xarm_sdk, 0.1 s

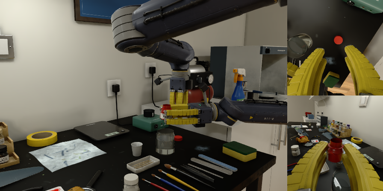R 476 349 898, 21 98 0, 98 -21 0, 34. L 581 222 856, -1 1 -100, 67 -75 -1, 49. Camera -200 731 1104, 90 -41 -18, -41 -91 0
right.set_servo_cartesian([476.4, 348.8, 898.0, 38.4, -89.9, -140.4])
right.set_gripper_position(264)
left.set_servo_cartesian([581.0, 222.5, 855.5, -179.3, 0.2, 41.7])
left.set_gripper_position(375)

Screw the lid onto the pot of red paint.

right.set_servo_cartesian([476.3, 348.7, 898.1, 54.8, -89.9, -156.8])
right.set_gripper_position(1)
left.set_servo_cartesian([587.5, 215.1, 823.5, -179.8, 0.1, 49.7])
left.set_gripper_position(370)
